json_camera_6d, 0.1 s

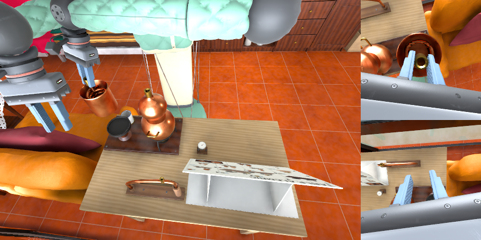R -295 13 414, 9 83 56, -100 9 3, 34. L -319 -133 595, -10 77 63, -83 -41 37, 24. Camera 762, -8 -58 -81
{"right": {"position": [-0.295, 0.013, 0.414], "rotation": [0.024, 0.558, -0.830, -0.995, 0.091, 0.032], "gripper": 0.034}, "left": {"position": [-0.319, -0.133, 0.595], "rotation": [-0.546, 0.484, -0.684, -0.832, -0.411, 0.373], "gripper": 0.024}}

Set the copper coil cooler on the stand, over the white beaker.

{"right": {"position": [-0.295, 0.013, 0.414], "rotation": [0.024, 0.558, -0.830, -0.995, 0.090, 0.032], "gripper": 0.034}, "left": {"position": [-0.314, -0.099, 0.642], "rotation": [-0.614, 0.448, -0.650, -0.780, -0.470, 0.413], "gripper": 0.014}}
